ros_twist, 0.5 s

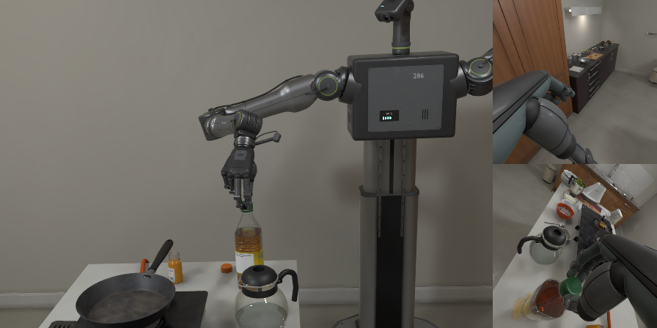R 526 -540 1129, 1 0 -100, 98 -20 1, 27, tips 16 32 147, 28 76 148, 6 77 148, -12 51 67, -26 49 61. L 432 416 1534, 49 -24 -84, -62 -77 -15, 114, tips 18 13 147, 25 -124 148, 5 -124 149, -15 -125 145, -33 -123 122. Camera 1987 -413 1656, -96 -8 -27, -7 100 -6

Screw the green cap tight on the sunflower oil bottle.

right_twist: {linear: {x: 0.000, y: 0.001, z: 0.009}, angular: {x: 0.00, y: 0.00, z: -0.90}}
right_gripper: {position: 0.012}
right_thumb: {thumb_x: 0.000, thumb_y: 0.000, thumb_z: 0.000}
right_index: {index_x: 0.000, index_y: 0.000, index_z: 0.000}
right_middle: {middle_x: 0.000, middle_y: 0.000, middle_z: 0.000}
right_ring: {ring_x: 0.000, ring_y: 0.000, ring_z: 0.000}
right_little: {little_x: 0.000, little_y: 0.000, little_z: 0.000}
left_twist: {linear: {x: 0.001, y: 0.001, z: -0.001}, angular: {x: 0.00, y: 0.00, z: 0.00}}
left_gripper: {position: 0.114}
left_thumb: {thumb_x: 0.000, thumb_y: 0.000, thumb_z: 0.000}
left_index: {index_x: 0.000, index_y: 0.000, index_z: 0.000}
left_middle: {middle_x: 0.000, middle_y: 0.000, middle_z: 0.000}
left_ring: {ring_x: 0.000, ring_y: 0.000, ring_z: 0.000}
left_little: {little_x: 0.000, little_y: 0.000, little_z: 0.000}
